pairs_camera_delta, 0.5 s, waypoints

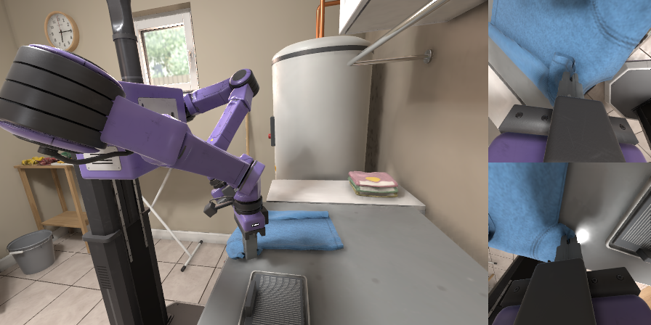R 15 225 556, 5 95 29, 30 27 -92, 3. L 2 168 701, 54 83 10, -83 55 -10, 2. Base. Camera 1222, -6 -97 -25

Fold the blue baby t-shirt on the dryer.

R: position x=+0 y=+3 z=+1 rotation rx=-0.1 ry=+0.0 rz=+0.2 grip=-3 | L: position x=-1 y=+1 z=-1 rotation rx=+0.1 ry=+0.1 rz=-0.5 grip=+21 | base forward=+0 left=+0 turn_left=+0.0
